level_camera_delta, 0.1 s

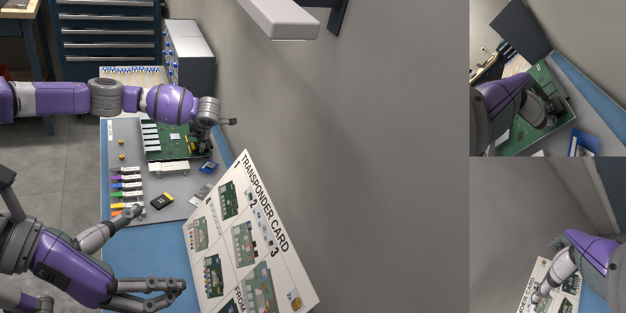R -60 402 309, 72 27 64, 57 30 -76, 96, tips 15 -12 123, 21 106 124, 4 106 125, -13 107 122. L -32 768 1032, -4 100 -3, 27 -2 -96, 19, tips 16 -24 124, 16 -70 125, 6 -45 63, -11 -43 56. Base. Camera 815, 7 61 79, 99 -11 0

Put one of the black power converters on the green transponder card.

R500500500 L500497500500500500485t500483496i502516496m500500500r500500500 B500500500
